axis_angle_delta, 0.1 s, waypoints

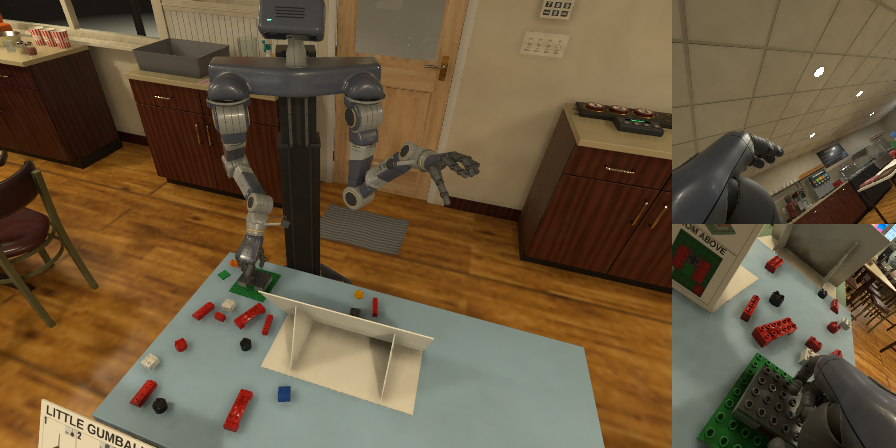R 321 -160 34, 3 5 -100, 91 -42 0, 31, tips 16 16 107, 15 80 109, 6 44 74, -10 40 66, -22 39 59. L 467 390 448, 89 24 -38, -36 -9 -93, 96, tips 15 12 123, 21 -106 124, 4 -106 125, -13 -107 122, -28 -104 102. Base. Camera 1244 -9 955, -78 10 -61, 10 99 3

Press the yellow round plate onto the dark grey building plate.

right position: 0.0 0.0 1.2; rotation: -0.87 0.50 -0.01 3.2; gripper: 3.1; thumb: 0.0 0.0 0.0; index: 0.0 -0.2 -0.1; middle: -0.1 0.0 0.0; ring: 0.0 0.0 0.0; little: 0.1 0.0 0.0
left position: -0.1 0.0 -0.1; rotation: -0.05 0.81 -0.58 0.4
base: 0.0 0.0 0.0
